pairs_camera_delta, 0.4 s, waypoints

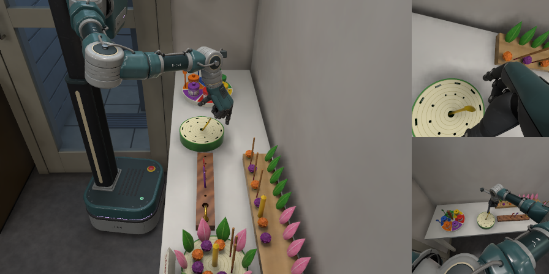R 30 -86 1193, -36 53 77, 82 57 0, 71, tips 15 -11 123, 15 105 124, 6 43 74, -10 40 66, -21 39 59. Base. Camera 841, 2 -77 -64

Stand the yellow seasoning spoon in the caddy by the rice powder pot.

position x=-4 y=+7 z=+6 grip=-26 thumb thumb_x=+0 thumb_y=+18 thumb_z=+2 index index_x=+0 index_y=-20 index_z=+2 middle middle_x=+0 middle_y=+0 middle_z=+0 ring ring_x=+0 ring_y=+0 ring_z=-1 little little_x=+0 little_y=+0 little_z=+0
